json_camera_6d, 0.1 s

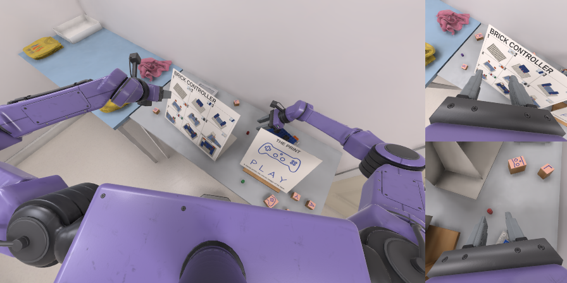R 255 -90 805, -61 21 76, 24 -87 42, 41. L -202 -189 577, 17 -25 95, 97 23 -11, 58. Base. Head 8 64. Camera 766, 0 -44 -90
{"right": {"position": [0.255, -0.090, 0.805], "rotation": [-0.754, -0.439, -0.488, 0.235, -0.875, 0.424], "gripper": 0.041}, "left": {"position": [-0.202, -0.189, 0.577], "rotation": [0.191, -0.939, -0.285, 0.966, 0.231, -0.112], "gripper": 0.058}, "base": [0.000, 0.000, 0.000], "head": [0.141, 1.118]}

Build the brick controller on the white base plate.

{"right": {"position": [0.231, -0.081, 0.802], "rotation": [-0.762, -0.339, -0.552, 0.081, -0.895, 0.438], "gripper": 0.041}, "left": {"position": [-0.202, -0.189, 0.578], "rotation": [0.191, -0.939, -0.285, 0.966, 0.231, -0.112], "gripper": 0.058}, "base": [0.000, 0.000, 0.000], "head": [0.141, 1.118]}
